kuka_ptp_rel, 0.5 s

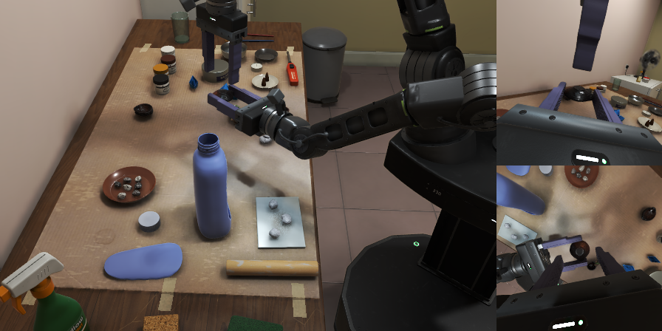R joints 14 0 -33 89 -12 74 -43, 330 -575 239, 5 0 -100, -5 -100 0, 69. L joints -55 84 7 62 -53 -42 19, 326 -576 175, -4 -100 0, -100 4 -9, 57. Torso joints 475. Camera 1007 99 781, -57 -50 -65, -66 75 0

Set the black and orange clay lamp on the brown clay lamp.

R: PTP_REL {A1 0.79, A2 -12.33, A3 -3.41, A4 11.82, A5 9.08, A6 -14.07, A7 -9.79}
L: PTP_REL {A1 -8.54, A2 -0.14, A3 -14.53, A4 0.08, A5 7.63, A6 -5.48, A7 -45.50}
L: GRIP(51.1)
